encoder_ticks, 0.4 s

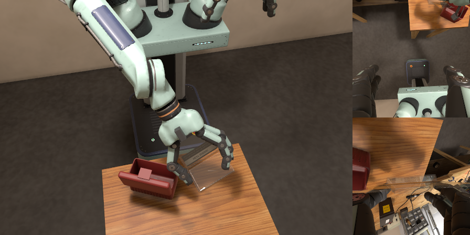R joints 4 50 21 77 -34 29 -72, 832 -48 1025, 51 42 -75, -5 89 46, 93, tips 0 -62 177, 15 62 178, -15 45 178. L joints -30 19 -3 82 -51 107 85, 520 112 1272, 0 0 -100, 0 -100 0, 152, tips 0 92 177, 15 -91 178, -15 -91 178. Torso joints 542. Camera 1173 -204 1673, -62 13 -77, 22 98 -1
2096,2622,2284,2925,1666,2373,1227,93,0,-62,177,15,62,178,-15,45,178,1703,2262,2010,2985,1469,3267,3013,152,0,92,177,15,-91,178,-15,-91,178,542

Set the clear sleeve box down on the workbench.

1996,2662,2172,2931,1572,2259,1251,78,0,-49,177,15,45,178,-15,45,178,1703,2262,2010,2985,1470,3267,3013,152,0,92,177,15,-91,178,-15,-91,178,542
